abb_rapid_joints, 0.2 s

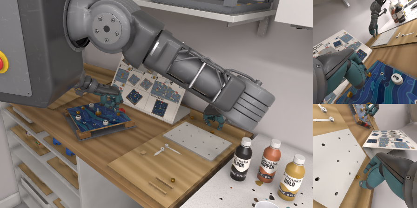R joints -1 65 -16 80 106 -40 -97, 498 -514 952, 36 -18 -91, 45 89 0, 16, tips 15 25 125, 15 69 126, 6 44 74, -10 40 66. L joints 57 25 -96 86 53 -14 8, 493 -90 959, 13 -30 -95, -38 87 -33, 0, tips 21 -44 80, 17 -48 125, 7 -44 74, -10 -40 66. Torso joints 621. Base. Camera -503 -438 1522, 88 15 -45, 20 -98 6
T_ROB_R: MoveAbsJ [-1.0,64.6,-16.3,80.3,105.6,-40.4,-96.9], vmax, fine, tool0;
T_ROB_R: g_MoveTo 16.3;
T_ROB_R: Set_thumb [15.4,25.1,124.7];
T_ROB_R: Set_index [15.4,69.0,125.6];
T_ROB_R: Set_middle [6.4,43.7,74.3];
T_ROB_R: Set_ring [-10.3,40.0,65.7];
T_ROB_L: MoveAbsJ [57.5,24.6,-96.2,85.9,52.7,-13.7,8.2], vmax, fine, tool0;
T_ROB_L: g_MoveTo 0.0;
T_ROB_L: Set_thumb [20.9,-44.2,80.2];
T_ROB_L: Set_index [17.4,-48.4,124.8];
T_ROB_L: Set_middle [6.6,-43.8,74.5];
T_ROB_L: Set_ring [-9.7,-40.3,66.2];
Set_torso [621.3];
Set_base [0.0,0.0,0.0];

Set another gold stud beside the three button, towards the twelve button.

T_ROB_R: MoveAbsJ [0.0,63.4,-17.1,79.3,104.8,-40.4,-97.2], vmax, fine, tool0;
T_ROB_R: g_MoveTo 16.1;
T_ROB_R: Set_thumb [15.4,25.2,124.7];
T_ROB_R: Set_index [15.1,69.0,125.6];
T_ROB_R: Set_middle [6.4,43.8,74.5];
T_ROB_R: Set_ring [-10.3,40.0,65.8];
T_ROB_L: MoveAbsJ [57.3,24.5,-96.4,85.6,52.7,-13.4,8.0], vmax, fine, tool0;
T_ROB_L: Set_thumb [20.9,-44.3,80.0];
T_ROB_L: Set_index [16.9,-48.3,124.1];
T_ROB_L: Set_middle [6.7,-43.8,74.4];
T_ROB_L: Set_ring [-9.9,-39.8,67.0];
